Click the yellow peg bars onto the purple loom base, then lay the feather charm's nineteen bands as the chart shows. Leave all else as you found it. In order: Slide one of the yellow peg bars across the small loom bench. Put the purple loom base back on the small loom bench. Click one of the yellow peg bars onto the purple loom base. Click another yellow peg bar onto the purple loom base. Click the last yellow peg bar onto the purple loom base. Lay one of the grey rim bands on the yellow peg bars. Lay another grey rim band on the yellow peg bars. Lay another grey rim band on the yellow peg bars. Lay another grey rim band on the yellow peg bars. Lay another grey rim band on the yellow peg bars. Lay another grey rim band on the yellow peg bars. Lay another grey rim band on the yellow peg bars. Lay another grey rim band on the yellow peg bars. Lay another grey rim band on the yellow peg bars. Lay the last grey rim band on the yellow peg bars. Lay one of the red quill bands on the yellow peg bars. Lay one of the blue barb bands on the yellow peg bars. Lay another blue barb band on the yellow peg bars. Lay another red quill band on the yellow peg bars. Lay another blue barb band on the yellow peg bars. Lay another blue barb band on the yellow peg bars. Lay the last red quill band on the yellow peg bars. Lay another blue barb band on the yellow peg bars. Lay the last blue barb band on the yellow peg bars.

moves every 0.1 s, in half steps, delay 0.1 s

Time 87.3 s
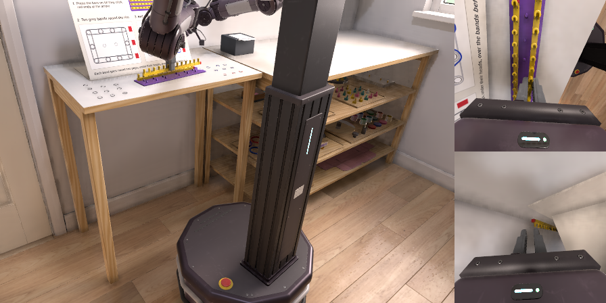C531 R437595629418557492509500400014e545536583 L457598550500600500571500429009e465552469

L500514496
L501508497500500500500
L501504497
hold
hold
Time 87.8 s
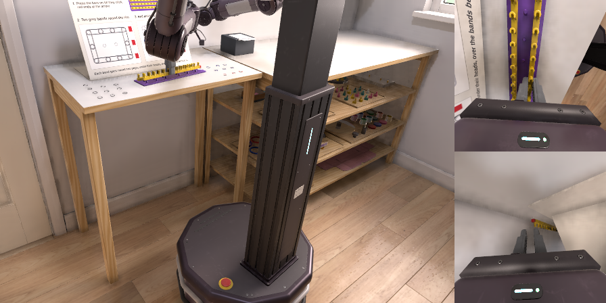C531 R437595629418557492509500400014e545536583 L457601550500600500571500429009e468553469

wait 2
L499500498
hold
L498502497
L498504497
L501506497
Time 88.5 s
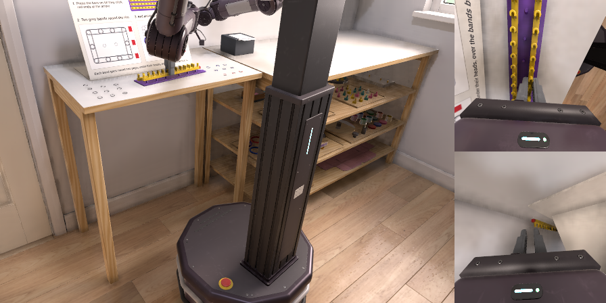C531 R437595629418557492509500400014e545536583 L457602550500600500571500429009e468553469

L501506497
L501508497
L501512497
L501512497
L501512497
